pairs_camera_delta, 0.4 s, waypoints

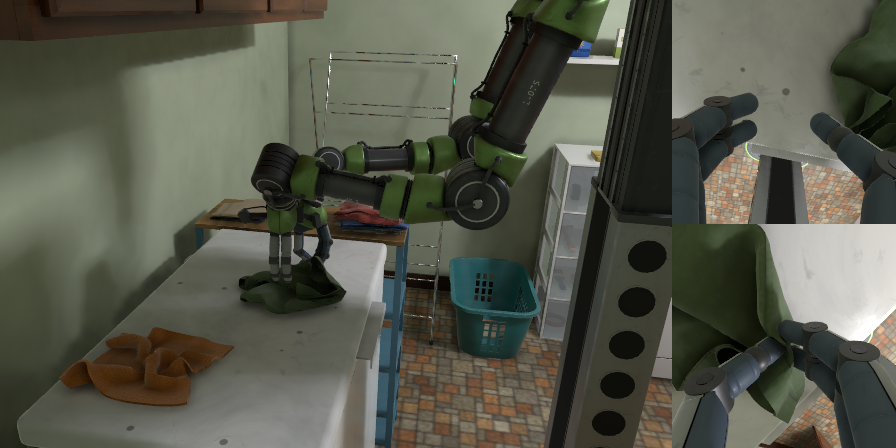R -49 83 1350, 13 88 45, 83 -35 45, 0, tips 0 -7 146, 12 4 147, -12 6 148. L -105 89 1141, -1 93 36, 3 -36 93, 40, tips 0 29 145, 12 -28 147, -12 -28 147. Base. Camera 1496, 2 -93 -36

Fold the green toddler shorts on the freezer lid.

R: position x=+17 y=-27 z=+9 rotation rx=-5.2 ry=-6.3 rz=+5.1 thumb thumb_x=+0 thumb_y=+24 thumb_z=-14 index index_x=+0 index_y=-17 index_z=-9 middle middle_x=+0 middle_y=-20 middle_z=-10 | L: position x=-1 y=+0 z=+0 grip=+1 thumb thumb_x=+0 thumb_y=+1 thumb_z=+1 index index_x=+0 index_y=+0 index_z=+0 middle middle_x=+0 middle_y=+0 middle_z=+0 | base forward=+0 left=+0 turn_left=+0.0
